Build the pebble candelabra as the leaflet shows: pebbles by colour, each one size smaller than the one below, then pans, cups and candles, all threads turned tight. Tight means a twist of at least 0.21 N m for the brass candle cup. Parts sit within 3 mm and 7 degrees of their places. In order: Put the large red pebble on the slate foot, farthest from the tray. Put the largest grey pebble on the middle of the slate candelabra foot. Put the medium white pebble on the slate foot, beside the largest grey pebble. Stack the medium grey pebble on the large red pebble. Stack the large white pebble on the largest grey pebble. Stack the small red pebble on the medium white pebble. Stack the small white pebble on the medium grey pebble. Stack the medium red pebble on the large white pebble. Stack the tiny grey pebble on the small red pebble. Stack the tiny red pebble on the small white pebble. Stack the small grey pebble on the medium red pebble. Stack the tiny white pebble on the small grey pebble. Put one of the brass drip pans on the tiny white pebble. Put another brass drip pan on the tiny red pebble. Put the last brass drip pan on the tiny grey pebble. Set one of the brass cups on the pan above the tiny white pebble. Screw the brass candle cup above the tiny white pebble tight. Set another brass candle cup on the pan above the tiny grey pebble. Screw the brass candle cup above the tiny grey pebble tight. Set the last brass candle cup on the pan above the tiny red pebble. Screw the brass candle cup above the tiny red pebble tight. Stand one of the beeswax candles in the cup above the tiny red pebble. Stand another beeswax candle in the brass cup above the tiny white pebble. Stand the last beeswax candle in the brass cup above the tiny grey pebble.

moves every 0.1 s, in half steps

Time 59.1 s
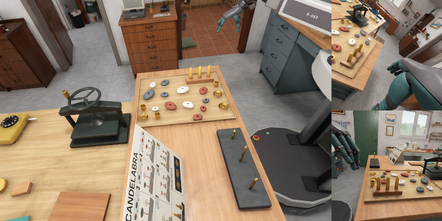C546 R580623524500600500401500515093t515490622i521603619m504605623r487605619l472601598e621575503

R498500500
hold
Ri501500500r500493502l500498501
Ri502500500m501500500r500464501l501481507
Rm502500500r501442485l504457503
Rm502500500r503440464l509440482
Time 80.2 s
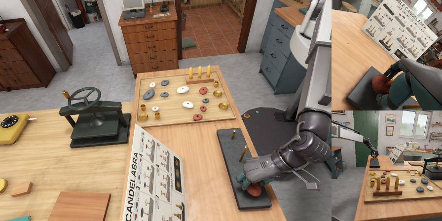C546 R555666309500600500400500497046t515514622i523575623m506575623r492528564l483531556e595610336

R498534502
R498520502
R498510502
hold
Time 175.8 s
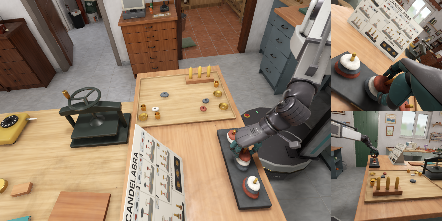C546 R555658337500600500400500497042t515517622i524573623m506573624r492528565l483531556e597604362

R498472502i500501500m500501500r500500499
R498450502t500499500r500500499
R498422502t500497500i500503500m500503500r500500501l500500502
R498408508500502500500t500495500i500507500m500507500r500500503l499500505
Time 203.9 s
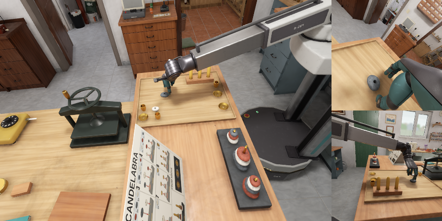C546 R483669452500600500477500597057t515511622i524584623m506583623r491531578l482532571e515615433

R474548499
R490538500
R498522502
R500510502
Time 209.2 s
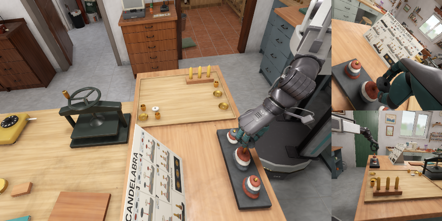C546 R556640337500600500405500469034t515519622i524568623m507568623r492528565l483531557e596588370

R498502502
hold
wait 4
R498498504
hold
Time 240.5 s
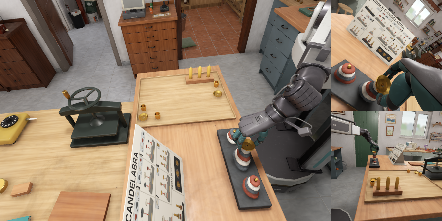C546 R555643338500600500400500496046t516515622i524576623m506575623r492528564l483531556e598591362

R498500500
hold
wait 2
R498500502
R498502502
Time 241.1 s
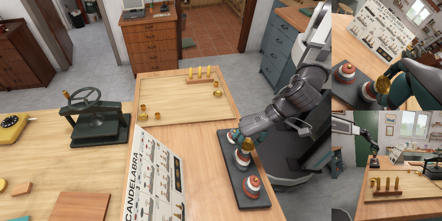C546 R555643337500600500400500496046t516515622i524576623m506575623r492528564l483531556e598591362

hold
hold
hold
R498504502
R498510502t500518497m500489497r500501498
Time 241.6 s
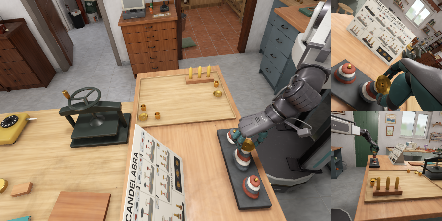C546 R555644337500600500400500496046t516515622i524576623m506575623r492528564l483531556e598592362

hold
hold
hold
Rt500510499i500495500m500494499r500500499
Rt501500500i500501500m500501500r500499500l501500500
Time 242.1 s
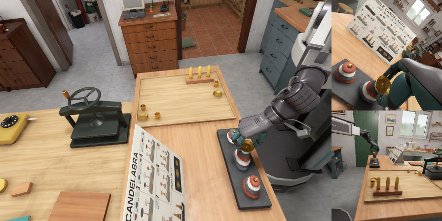C546 R555645337500600500400500496047t515514622i524575623m507575623r492529564l483531556e598593362

Rt501500500r500499500l501500500
Rt500499500m500501500r499500500l499500500
Ri500501500r500501500l499500500
Rt500499500m500501500
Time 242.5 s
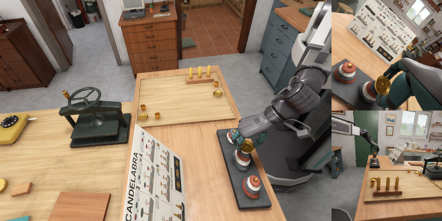C546 R555645337500600500400500496050t515512623i524577623m507577623r492529564l482531556e598593362

Rt500495500i500505500m500505500l501500501
Rt500493500i500509500m500510500r500500505l501499505
Rt500492499i500511499m500511499r499501510l501499508
Rt500493499i500510499m500510499l500500507
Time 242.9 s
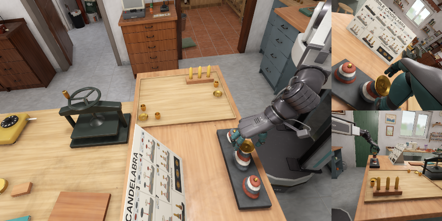C546 R555645337500600500400500496068t515504622i524587623m507588623r492529572l483530562e598593362

Rt500497500r499501506l500501505
Rr500501503
Rt500501500r500501503l499502506
R500498502
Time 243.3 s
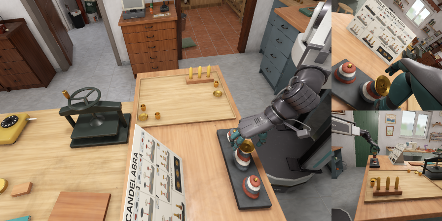C546 R555645337500600500400500496074t515503622i524592622m507592622r491531577l482532568e598593362

Rr500501502l500501504
R498496504
R498484504
R498462504l500500501
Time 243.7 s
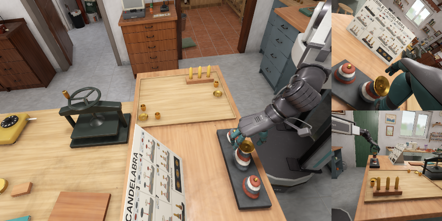C546 R555642337500600500400500496074t515503622i524592622m507592622r491532578l482532570e598591362

R487462519500490500500
R470484547500476500500
R459506564500466500500
R457518572500462500500
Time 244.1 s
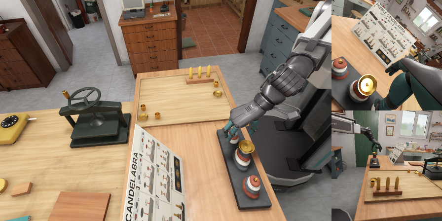C546 R549640347500600500403500478074t515503622i524592622m507592622r491532578l482532570e594588372

R455522574500462500500
R455524574498462500500
R457524574498462500500
R459524576500462502500
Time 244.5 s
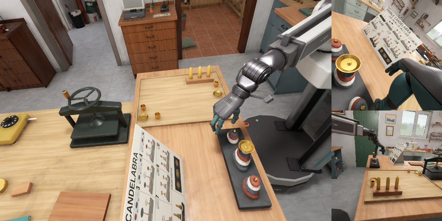C546 R540645362500600499413500451074t515503622i524592622m507592622r491532578l482532570e584592391

R464524578500462502500
R472524581500460500500
R478524585502460500500
R484524589502462500500
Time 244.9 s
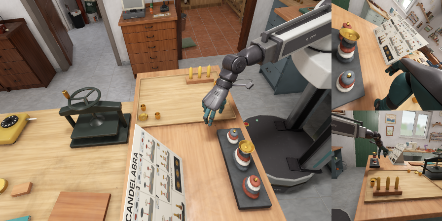C546 R534651379500600500431500428074t515503622i524592622m507592622r491532578l482532570e575597409

R492524590500462500500
R498524592500462500500
R504526596500460500500
R510526601502460500500
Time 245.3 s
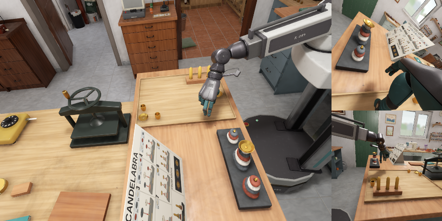C546 R535656399499600499454499411074t515503622i524592622m507592622r491532578l482532570e569601428

R517524603502462498500
R523524605502462498500
R527526605502462498500
R529526607502462498500
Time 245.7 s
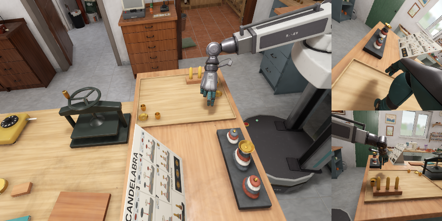C546 R540661421499600499480499402074t515503622i524592622m507592622r491532578l482532570e566605447

R527524603502462498500
R526524599502464498500
R522520587504468498500
R517516565504476498500
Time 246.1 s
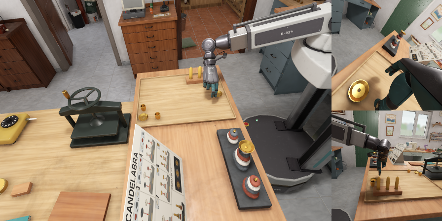C546 R545665440499600499504499400074t515503622i524592622m507592622r491532578l482532570e565609464

R512510543502484498500
R507506524502492498500
R501504512502496498500
R500502506
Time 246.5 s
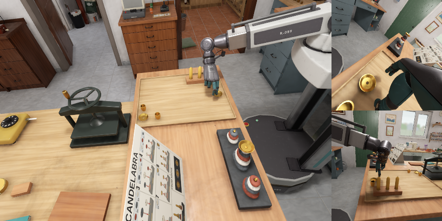C546 R547667444500600499510499401074t515503622i524592622m507592622r491532578l482532570e564611468

hold
hold
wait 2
R524514503t500503500i500495500m500496500
R548530506t500504500m500495500
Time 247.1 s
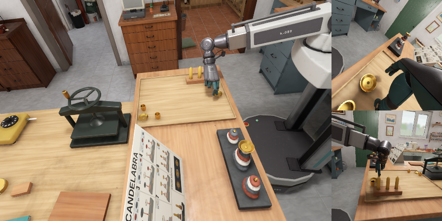C546 R548668445500600500510500401072t515504622i524591622m507591622r491532578l482532570e565611468

R546544508t500504500
R528548505t500502500i500497500
R512540503t500507500i499495501m500496500r500499497l501500499
R502524502t500501500i500500501m500499500r500500499l500501500
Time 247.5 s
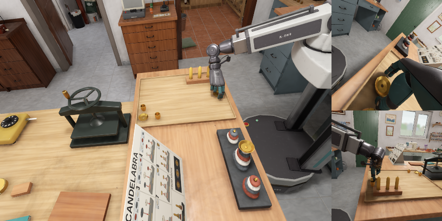C546 R556676446500600499510499401064t515508622i524586622m507587622r491532578l482532570e572619469

R498510502
hold
Rl500500501
hold
Rt499497501
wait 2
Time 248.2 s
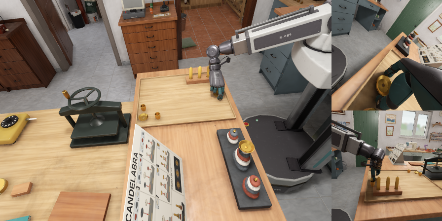C546 R556678446500600500510500401061t515510622i524587623m507586622r491532578l481532570e572619469

Rt499493500i500502499m500503500
R498502502i500502500
Rt499492500
Ri500501500
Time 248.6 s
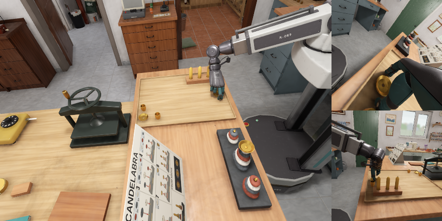C546 R555678446500600500510500401069t515505622i524589623m507589622r491532578l481532570e572619469

Rt500496500
hold
Rt500498500
hold
Rt500499500m500498501
Rt500504500i500497500m500495500
Rt500508500i500493500m500491500
Rt500511500i500490500m500490500
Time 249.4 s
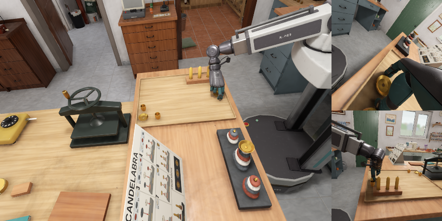C546 R555678446500600500510500401065t515505622i524586623m507584623r491532578l481532570e572619469

Rt500512500i500490500m500489500
Rt500510500i500495500m500495500
Rt500509500i500495500m500496500
Rt501500500i500498500
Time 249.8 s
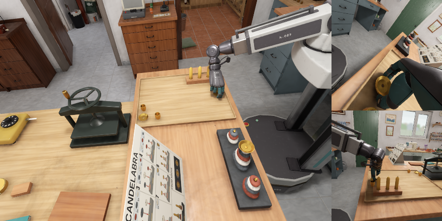C546 R555678446500600500510500401048t515513622i524576623m507576623r491532578l481532570e572619469

Rt501507499i499495500m499494499r500499497l501500498
Rt501514497i499492499m499491497r500499496l502499496
R500498500t501517497m500491497r500499496
R498478498t501520496i499489498m500487497r500499496l502499496
